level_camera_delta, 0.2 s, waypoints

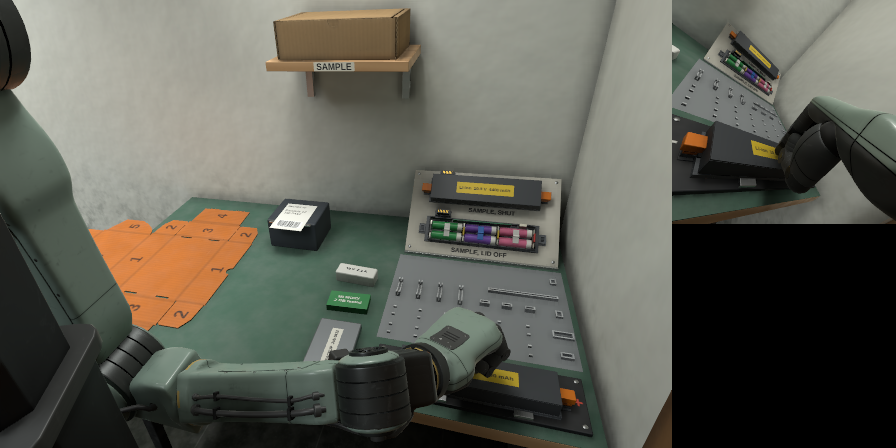R 169 521 440, 40 88 25, 62 -46 64, 0, tips 27 53 97, 23 57 149, 8 53 90, -13 48 80. Base. Camera 578, -3 51 86, 100 6 0

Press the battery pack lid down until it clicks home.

R461492512500500500500t500500500i499500500m500500500r500500500
